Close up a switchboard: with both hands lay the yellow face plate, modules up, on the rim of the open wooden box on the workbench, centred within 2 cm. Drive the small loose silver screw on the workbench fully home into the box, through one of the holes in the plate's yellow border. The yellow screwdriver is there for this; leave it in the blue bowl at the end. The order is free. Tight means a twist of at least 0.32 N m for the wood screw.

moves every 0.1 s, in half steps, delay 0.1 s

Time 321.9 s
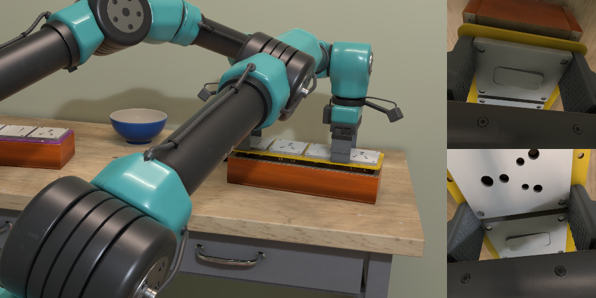C518 R567604575500600500468500405082 L515603592500600500532500595081

R500514500 L502514500
R500518500 L502518500
R500518500 L500516500
R498512500 L500510500
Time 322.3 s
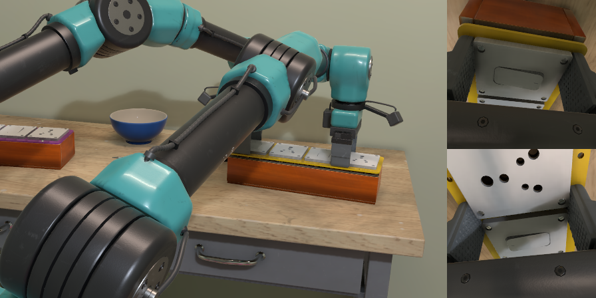C518 R567606575500600500468500405082 L516606592500600500532500595081

hold
L500502500
hold
R500504500500500500510 L500502500500498500510
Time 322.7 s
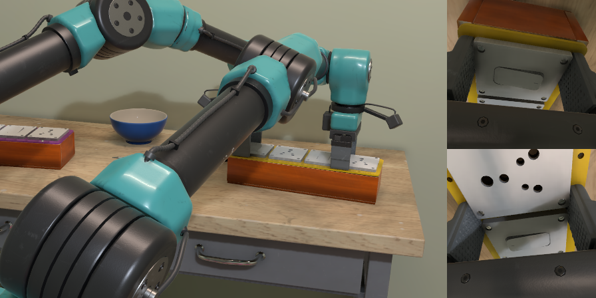C518 R567607575500600500468500405082 L515607592500600500532500595081

R500502500
R500500500 L500500500
hold
R500496500 L500496500
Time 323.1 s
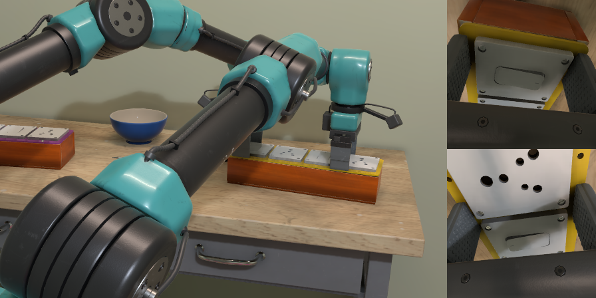C518 R567607575500600500468500405092 L516607592500600500531500595091

R500476500 L500476500
R502452496 L498458502
R510438477 L496454504
R516436460 L498462504500502500500
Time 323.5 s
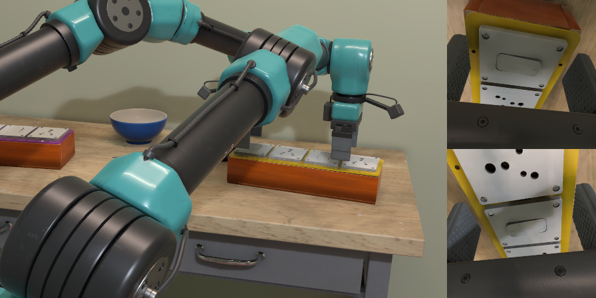C518 R567601574500600500468500405092 L515601592500600500531500595091

R516446460 L500476502
R511466471
R506484483
hold
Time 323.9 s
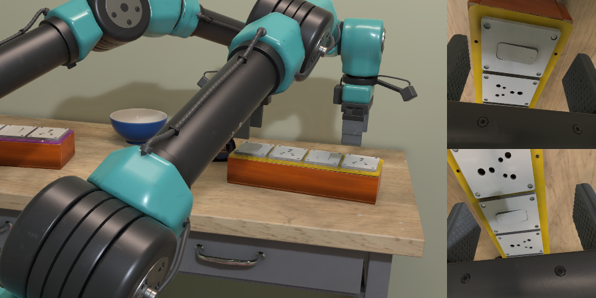C518 R570590566500600500468500405092 L515597593500600500532500595091

hold
hold
R487496495505502506460 L490500501500518500460
R473492491507506511500 L480500502500536500460
R469490489509510513500 L474500502500550500460
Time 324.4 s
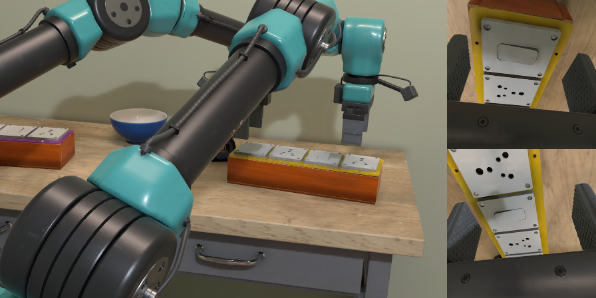C518 R569590566499600501467501405086 L514597593500600500537500593090

R467492489509510515500 L470502503500560500460
R460492486512512517500 L466498503502564500460
R452494482514516519500 L466500505502566500465
R450494481514518521500 L466498505500566500500
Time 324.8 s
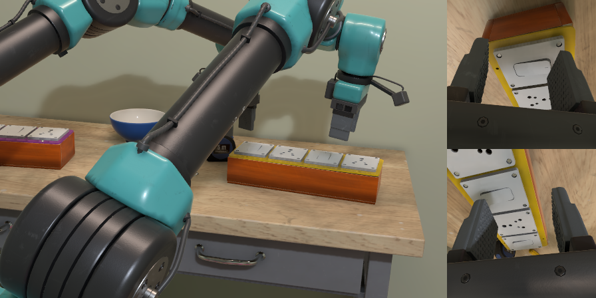C518 R561588563488599510460504409052 L508597593500600500573500569054

R450496481512518521500 L466500503500566500500
R452502480510520521500 L468498503500564500500
R452506480510522521500 L466500503500566500500
R454508480510522519500 L466500503500566500500
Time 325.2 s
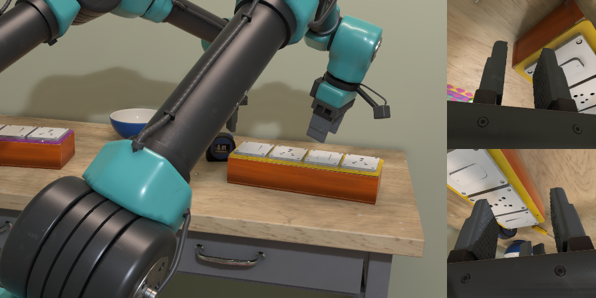C518 R550588559476594522446505416052 L500597594500600500597500525028

R454510482508524519500 L466502503500566500500
R458514482506522518500 L468502503500566500500
R460514484505522516500 L468512503500562500500
R467514487503518514500 L478546504500542500500
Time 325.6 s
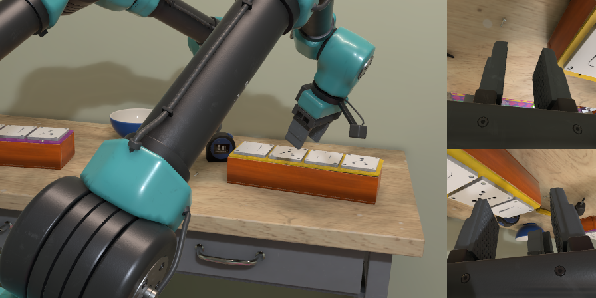C518 R540590555468589533432502427052 L493597595500600500597500475028

R475512490503514512500 L488580501500522500500
R481510492503512510500 L496580500
R483508492501510508500 L500554500500502500500
R489506495500506504500 L500528500
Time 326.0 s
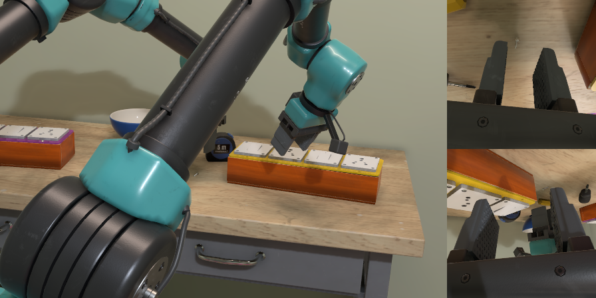C518 R534593553464585540423498436052 L490611596500600500589500455028

R496502498
L500500500
hold
L500502500
L500516502
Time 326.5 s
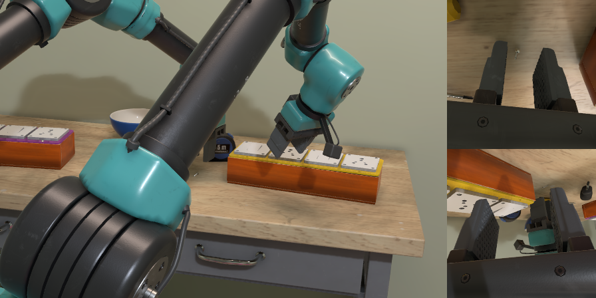C518 R532594552464584541422496438052 L490614596500600500589500455028

L500532504500502500500
L500532504
L500524502
L500520502
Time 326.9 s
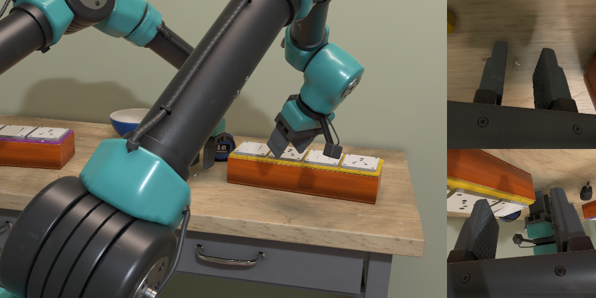C518 R532594552464584541422496438052 L490619596500600500589500454028

L500518500
L500510500
hold
hold
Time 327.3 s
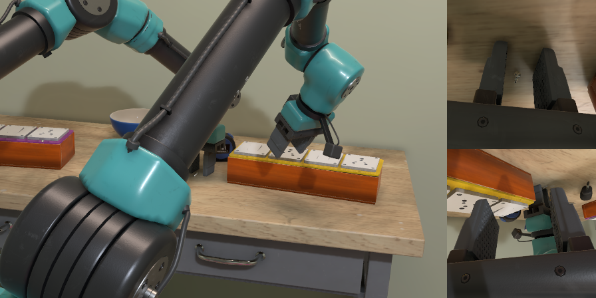C518 R532594552464584541422496438052 L490623596500600500589500454028

L500500500500500500472
hold
hold
hold
hold
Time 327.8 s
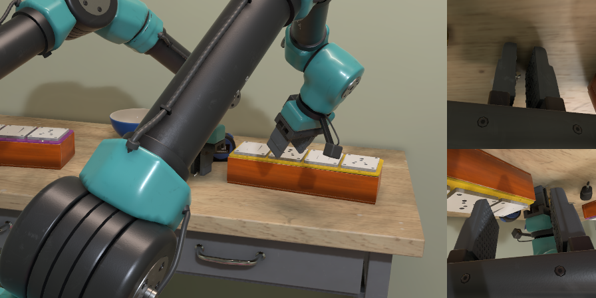C518 R532594552464584541422496438052 L490623596500600500589500454009

hold
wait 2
L500490500
L500474500
L500464500
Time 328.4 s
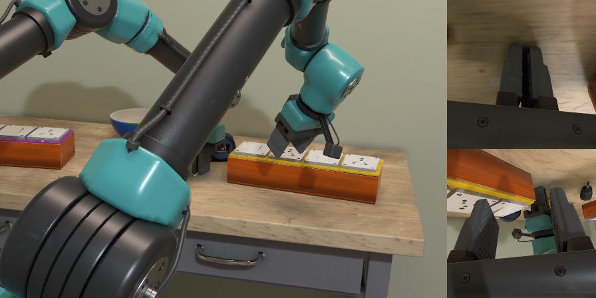C518 R532594552464584541422496438052 L490622596500600500589500454005

L500466500
L500478500
hold
hold
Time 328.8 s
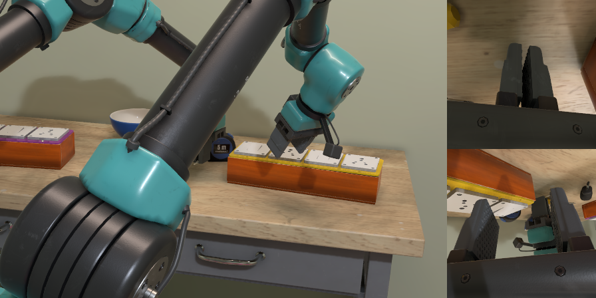C518 R532594552464584541422496438052 L490616596500600500589500454005

hold
R498500500498504498500 L500472500500498500500
R496500498496506496500 L502446498496490498500
R496500498494506497500 L505446493487470493500
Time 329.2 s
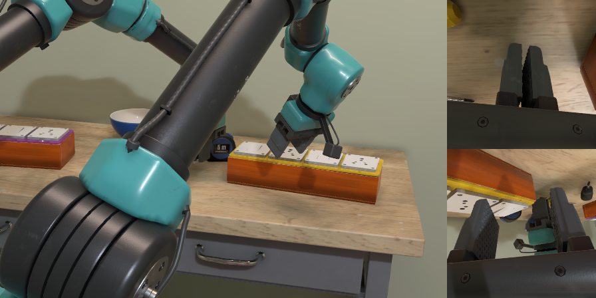C518 R532594552465584541421496439052 L490613596500600500589500455005

R498502498494506497500 L509466489479452490500
R496500498493506495500 L509474489475444490500
R496500498493508495500 L511476489473442491500
R496500498495508494500 L513478489471442493500
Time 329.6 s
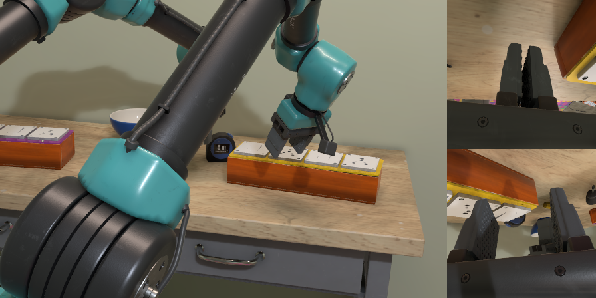C518 R532594552469587538418496443052 L492604594508599488598490485005

R496500498495508494500 L513478489471444495500
R496500498493508495500 L511480489469442495500
R494502499493510493500 L511480489467442495500
R494502497493512491500 L511482489468444497500
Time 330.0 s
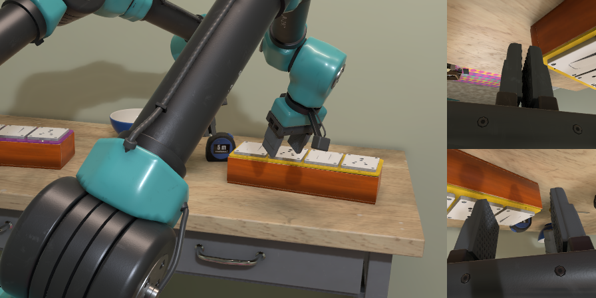C518 R531594552475590536414497448052 L494599592522594473594487532005

R494502497493512493500 L511482489468446499500
R494502499493512493500 L511482491466446501500
R492500499493512491500 L511482491464446501500
R492500497495512490500 L511484491462448502500
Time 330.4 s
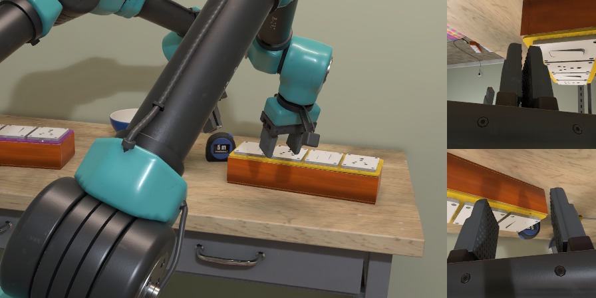C518 R529594551484593533410500457052 L497595589536585463572500570005

R494500497497514492500 L511484491460448502500
R494500499497514492500 L511486491460450504500
R492500499499512490500 L509484491460450504500
R492500499501512490500 L509488491458450504500
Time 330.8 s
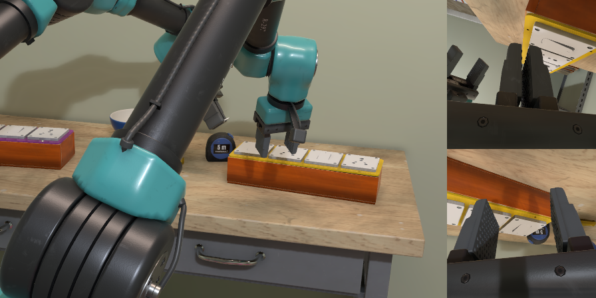C518 R528594551493595531406504466052 L499592587551574456539525588005

R492500497501514492500 L511488493456452504500
R492500497501514492500 L511488493456454504500
R490500499501514492500 L511488493454454504500
R490500499503514492500 L509490493452454505500
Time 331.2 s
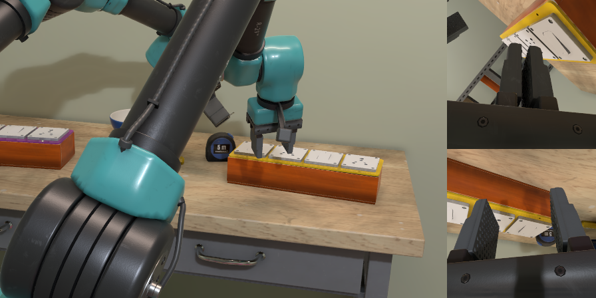C518 R526594550503595531404511475052 L502589585565562455505555583005

R490500499505512493500 L509492493452456505500
R488498497508512495500 L511492493452458505500
R486500497508512497500 L510492495452460503500
R486500499510512497500 L510492495450460503500
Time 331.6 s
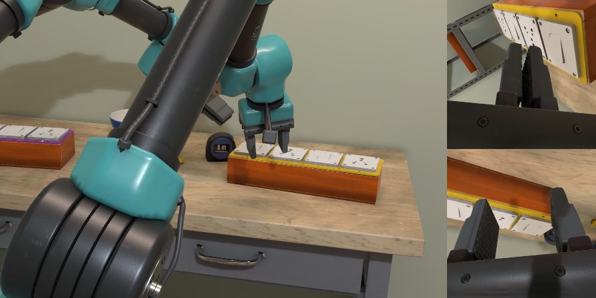C518 R523594550511593534403517485052 L504587584577549459478580555005

R486500499510512497500 L510494495448460503500
R488498497510512497500 L510496495448462503500
R486498497510512499500 L508496495448464501500
R486500499510510501500 L510496495448464499500
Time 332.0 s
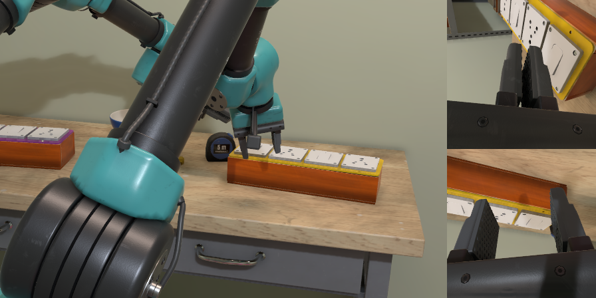C518 R520594549517591539402520496052 L506586583587537467465593511005

R484500500511508505500 L510498495446464499500
R484500498511506507500 L508500495446466499500
R484500498509506509500 L508500495445468497500
R484500498509506511500 L508502495443468495500
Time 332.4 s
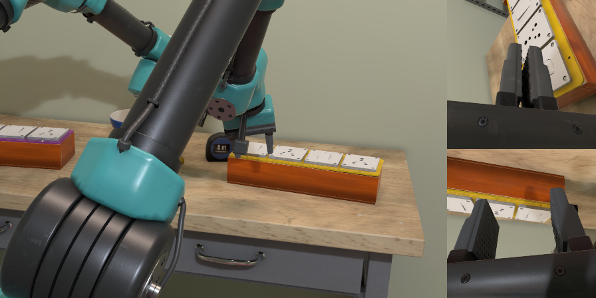C518 R517594549518588545402518504052 L509585581594526479468588464005

R484500500511504509500 L508502495445468495500
R484500500511504509500 L508502495445468495500
R484500498509506511500 L508504497443470493500
R486498497505504510500 L508506497443470491500
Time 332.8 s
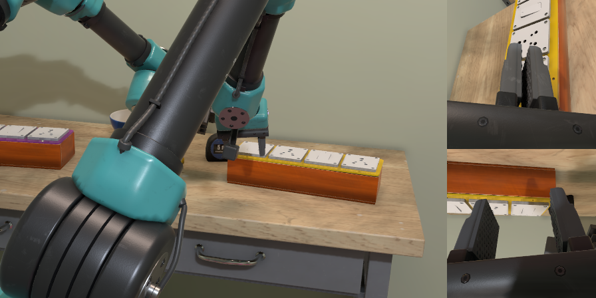C518 R513594549513585551401511509052 L510585580598517494484564425005

R488500499503502508500 L508506495445470489500
R490500499503500508500 L506506495445472487500
R494500499503500508500 L506510497447474487500
R494500499501500508500 L510518499457478490500
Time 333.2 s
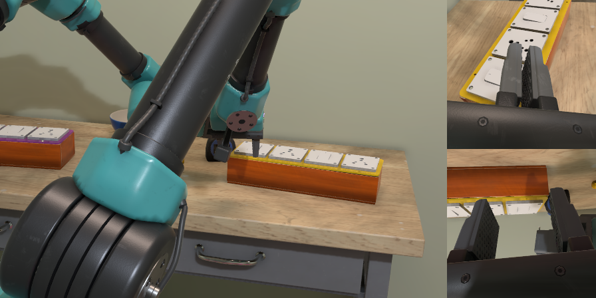C518 R510594549509584553401504511052 L512586580599511510507526404005

R494500499501500506500 L514526499467482493500
R492500499501502506500 L518532500482490496500
R492500499501502508500 L518532504
L512520503
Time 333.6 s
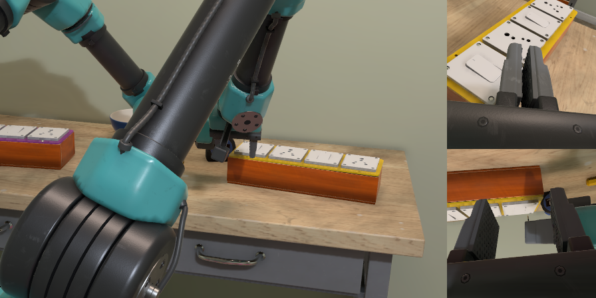C518 R509594548505584554401499512052 L515592579597509520520500402005

L504506500
hold
hold
R508500503499498490500
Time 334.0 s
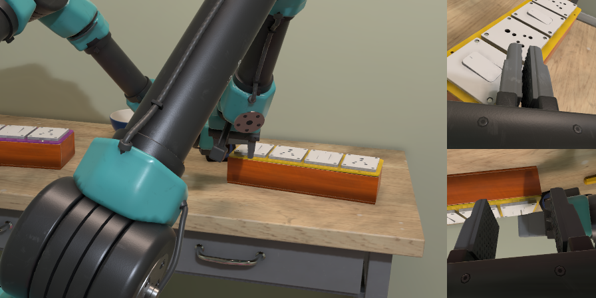C518 R508594548503584554401496512052 L517594580597509520521500402005

R519500506498498480500
R527498509496498474500
R535498511491496471500
R537500509483492473500
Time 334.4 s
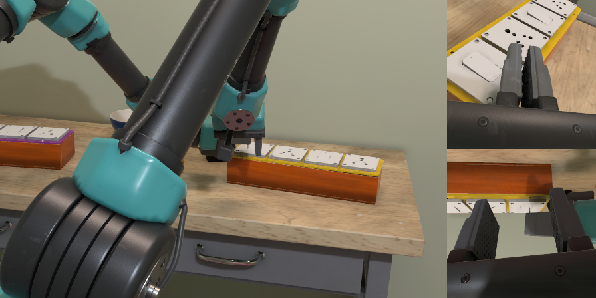C518 R513594550515584552401511510052 L517594580597509520520500402005

R537500507476490478500
R535500507474486484500
R529502507473484493500
R527500507476482500500
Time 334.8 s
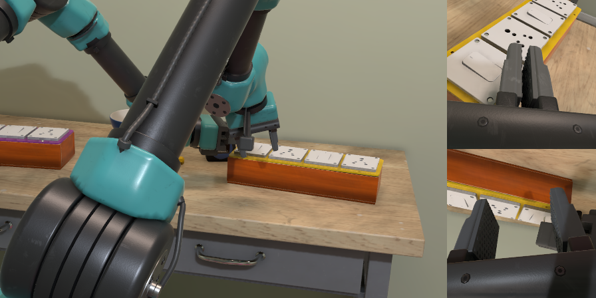C518 R521594551522589539403525497052 L517594580597509520520500402005

R523500506478478506500
R523502506481476510500
R519500506485474513500
R517500506492472517500
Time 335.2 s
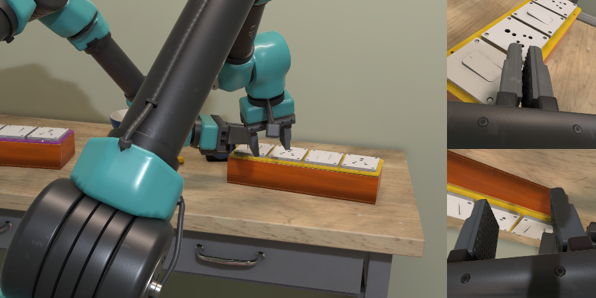C518 R526594553511595528404518478052 L517594580597509520520500402005

R517500506496472518500
R515500507498472520500
R513498509502470520500
R513498507508472519500
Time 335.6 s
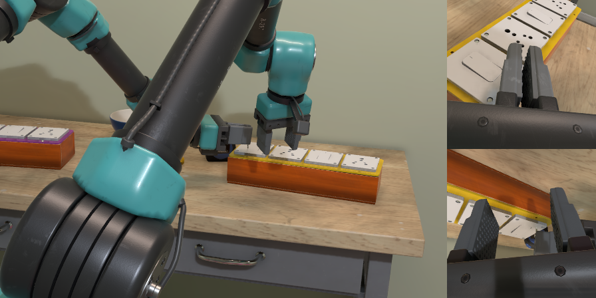C518 R529594554491596526410503457052 L517594580597509520520500402005

R511498507512472519500
R511498507514474519500
R511498507514476517500
R511498505513480515500
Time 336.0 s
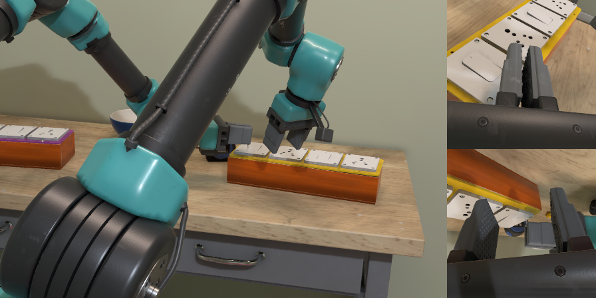C518 R531593556472591531420496440052 L517594580597509520520500402005

R507498505511484511500
R504498504507490505500
hold
hold
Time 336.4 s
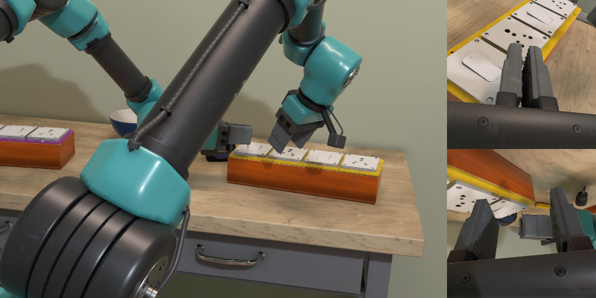C518 R533593557463587534427496432052 L517594580597509520520500402005

L500502500
L498510500500500498500
L498518500498500496500
L498518500
L500512500500500498500
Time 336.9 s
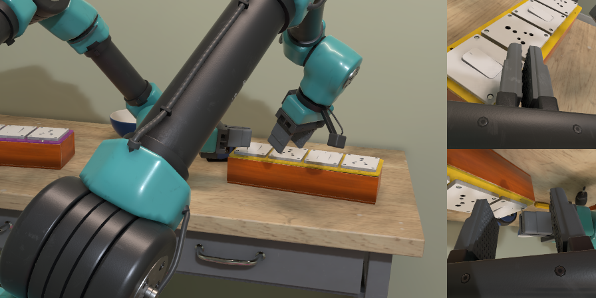C518 R533593557463587534427496432052 L516596580598508520520499402005

L500506500
hold
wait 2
L500502498
L498504498
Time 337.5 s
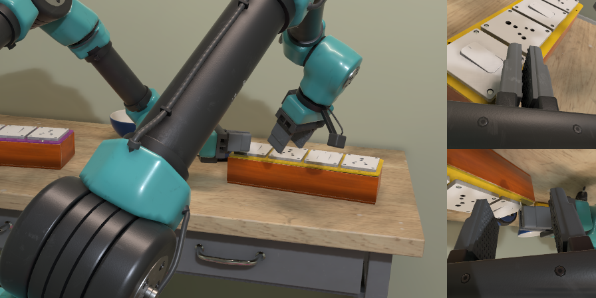C518 R533593557463587534427496432052 L516598580598507520520499402005

L498506500
hold
L502504500
L502506500
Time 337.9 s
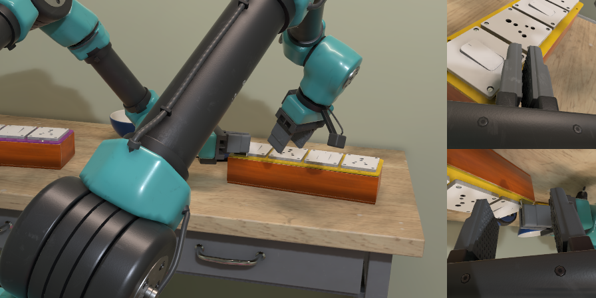C518 R533593557463587534427496432052 L516599580598507520520499402005

L500508500
hold
hold
L500502500
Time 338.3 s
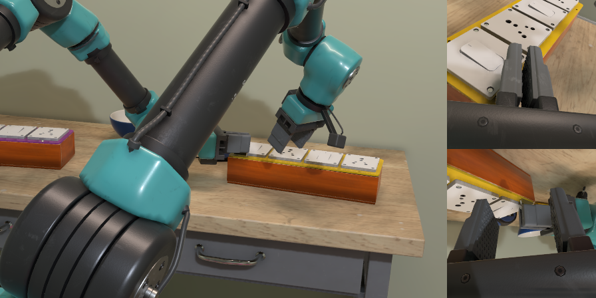C518 R533593556463587534427496432052 L516599580598506520520499402005

L502498500
L502496500
hold
hold
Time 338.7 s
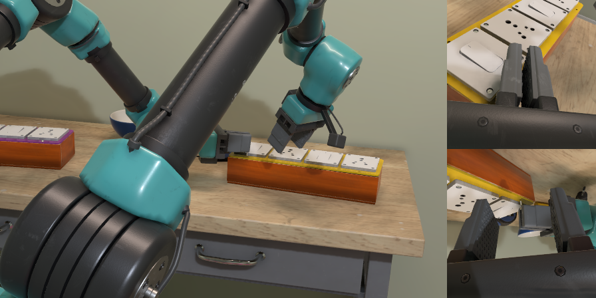C518 R533593557463587534427496432052 L516598580598507520520499402005

hold
L500502500
L500504500
L500504500
L500504500
L500504500
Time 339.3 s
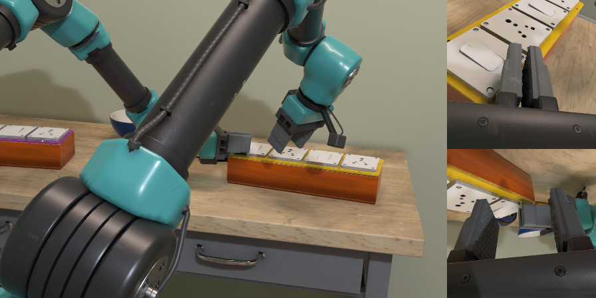C518 R533593557463587534427496432052 L516599580598507520520499402005

hold
L500502500
hold
hold
